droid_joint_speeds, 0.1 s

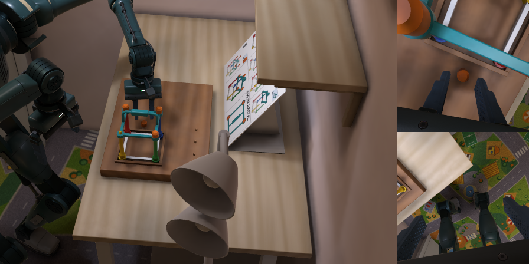R joints 113 25 -90 98 -68 97 -105, 412 -59 316, 0 0 -100, 0 -100 0, 110. L joints 92 76 -109 115 86 -65 -16, 400 325 78, 10 -14 -98, -82 -57 0, 36. Torso joints 332. Base. Camera 1065 -677 1262, -29 63 -72, 88 47 5

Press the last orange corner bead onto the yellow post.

[0.00, -0.01, 0.00, -0.01, 0.00, 0.00, 0.00, 0.00, -0.01, 0.01, 0.00, -0.04, 0.05, -0.01, -0.04, 0.67, -0.001, 0.000, 0.000, 0.00]
